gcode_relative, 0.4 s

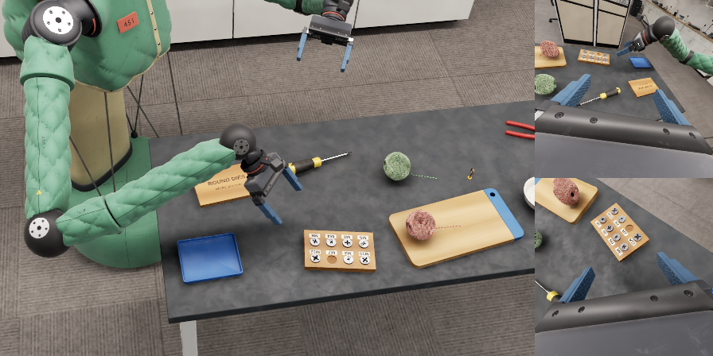R 819 -222 131, 67 9 -74, 14 -99 0, 110. L 676 141 260, 32 -88 -34, -93 -36 7, 110. Camera 1342 -1195 1611, -32 53 -78, 82 57 5

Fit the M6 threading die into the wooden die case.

T1 G91 G1 X-14.6 Y-2.5 Z7.8
T2 G91 G1 X0.5 Y-0.9 Z-0.2
